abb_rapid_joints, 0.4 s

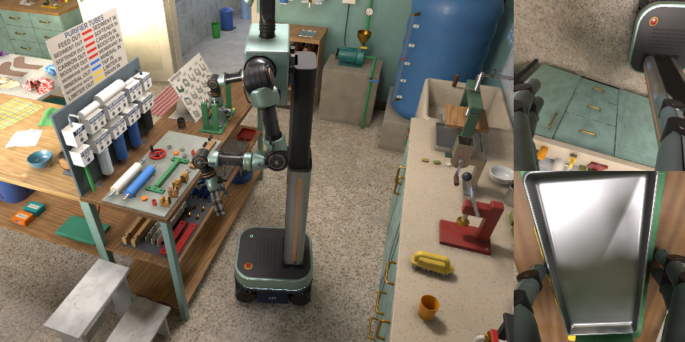R joints -5 37 77 37 -75 3, 372 -492 34, 0 -2 -100, 98 -19 0, 125, tips 0 -71 146, 12 71 146, -12 71 146. L joints -20 9 109 -1 -111 90, 223 313 77, -36 17 -92, -5 -99 -16, 126, tips 0 75 145, 12 -74 147, -12 -74 147. Torso joints 934. Base. Camera -21 1603 1293, 6 -78 -62, -100 -7 -1
T_ROB_R: MoveAbsJ [-4.8,36.5,77.1,36.9,-74.8,3.2], vmax, fine, tool0;
T_ROB_R: g_MoveTo 124.5;
T_ROB_R: Set_thumb [0.0,-71.1,145.5];
T_ROB_R: Set_index [11.5,70.6,146.4];
T_ROB_R: Set_middle [-11.5,70.5,146.5];
T_ROB_L: MoveAbsJ [-19.6,8.7,109.1,-1.0,-111.1,89.9], vmax, fine, tool0;
T_ROB_L: g_MoveTo 126.1;
T_ROB_L: Set_thumb [0.0,75.1,145.4];
T_ROB_L: Set_index [11.5,-74.1,146.5];
T_ROB_L: Set_middle [-11.5,-74.1,146.5];
Set_torso [934.1];
Set_base [0.0,0.0,0.0];

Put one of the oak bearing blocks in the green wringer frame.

T_ROB_R: MoveAbsJ [-5.8,39.2,80.0,39.8,-76.3,5.0], vmax, fine, tool0;
T_ROB_R: g_MoveTo 118.2;
T_ROB_R: Set_thumb [0.0,-65.5,145.4];
T_ROB_R: Set_index [11.5,65.9,146.4];
T_ROB_R: Set_middle [-11.5,67.0,146.5];
T_ROB_L: MoveAbsJ [-19.6,8.6,109.1,-1.0,-111.1,89.9], vmax, fine, tool0;
Set_base [0.1,0.2,0.0];
